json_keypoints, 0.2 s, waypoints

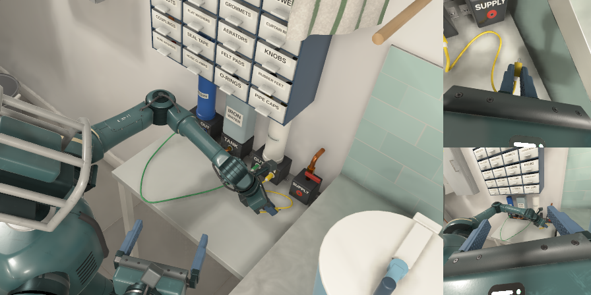R 313 -132 454, 32 94 -7, 95 -32 4, 110. L 605 192 72, 60 -3 -80, 11 -99 12, 13. Base. Camera 316 -580 1149, 11 68 -72, 99 -9 7
{"right": {"points": [274.0, -245.4, 462.5, 251.1, -111.3, 451.6, 374.2, -152.9, 456.5]}, "left": {"points": [532.7, 196.0, 167.4, 606.9, 176.2, 73.8, 603.2, 208.5, 69.7]}, "base": [0.0, 0.0, 0.000]}

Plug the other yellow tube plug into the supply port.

{"right": {"points": [274.3, -245.5, 462.0, 251.3, -111.4, 451.2, 374.4, -152.9, 456.1]}, "left": {"points": [540.3, 187.8, 163.7, 616.0, 186.3, 70.0, 610.3, 205.6, 67.3]}}
